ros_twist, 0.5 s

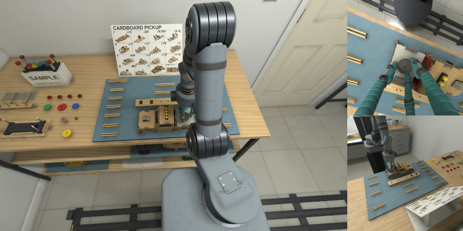R 455 80 82, 0 0 -100, -90 45 0, 45. Base. Camera 10 165 775, 54 -3 -84, -6 -100 0

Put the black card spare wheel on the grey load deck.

twist: {linear: {x: 0.000, y: 0.000, z: 0.001}, angular: {x: 0.00, y: 0.00, z: 0.00}}
gripper: {position: 0.060}
cmd_vel: {linear: {x: 0.000, y: 0.000}, angular: {z: 0.000}}
